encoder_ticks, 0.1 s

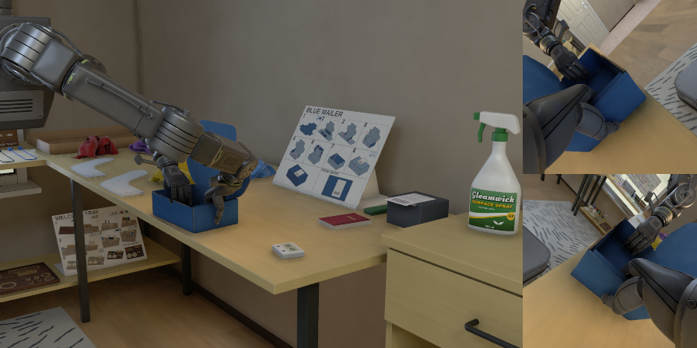R joints 54 30 -76 65 -79 58 103, 522 -111 23, 0 0 -100, -8 100 0, 4, tips 13 34 102, 17 50 105, 3 51 104, -10 53 101, -23 52 91. L joints 80 28 -127 73 -31 30 91, 503 100 19, 1 0 -100, 0 100 0, 4, tips 13 -31 104, 18 -47 105, 4 -47 104, -10 -46 100, -23 -73 92. Torso joints 796. Base. Camera -226 -1433 478, 55 81 -21, 83 -56 0
2659,2391,1186,2782,1155,2709,3223,4,13,34,102,17,50,105,3,51,104,-10,53,101,-23,52,91,2955,2365,599,2876,1692,2389,3088,4,13,-31,104,18,-47,105,4,-47,104,-10,-46,100,-23,-73,92,796,0,0,2048

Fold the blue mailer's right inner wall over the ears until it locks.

2661,2395,1185,2790,1153,2710,3230,0,16,57,90,17,34,98,3,44,102,-10,52,101,-23,51,91,2955,2365,599,2877,1692,2389,3089,0,15,-55,92,17,-30,97,4,-43,102,-10,-41,97,-23,-73,93,796,0,0,2048
